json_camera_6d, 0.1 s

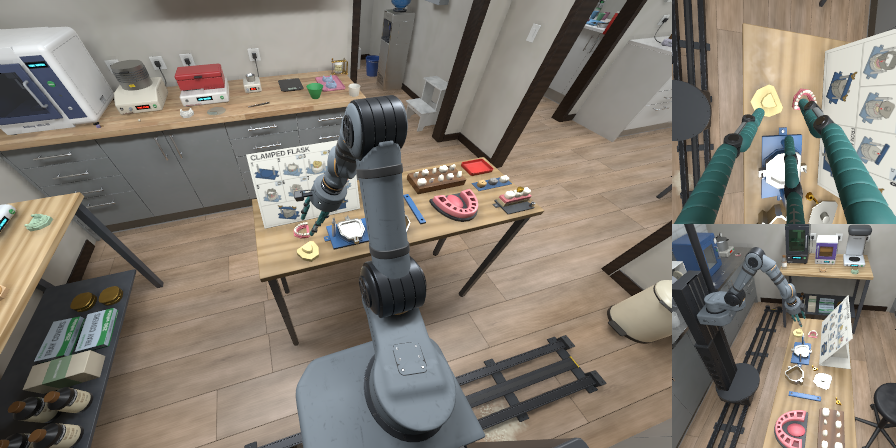R -80 -4 889, -34 52 78, -82 -57 2, 62. Base. Camera 820, 0 -66 -75
{"arm": {"position": [-0.080, -0.004, 0.889], "rotation": [-0.460, 0.635, -0.620, -0.820, -0.572, 0.023], "gripper": 0.062}, "base": [0.000, 0.000, 0.000]}

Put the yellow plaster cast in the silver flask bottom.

{"arm": {"position": [-0.104, 0.018, 0.893], "rotation": [-0.339, 0.702, -0.626, -0.845, -0.519, -0.125], "gripper": 0.062}, "base": [0.000, 0.000, 0.000]}
